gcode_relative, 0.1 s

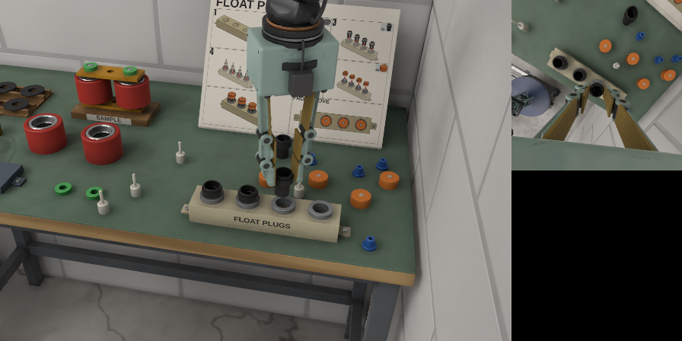R 694 -489 123, 1 1 -100, 42 -91 0, 35. Base. Camera -65 -571 661, 80 14 -58, 18 -98 2

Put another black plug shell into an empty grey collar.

G91 G1 X-0.7 Y-0.6 Z-1.8 A0.0 B0.0 C0.0 S27.5
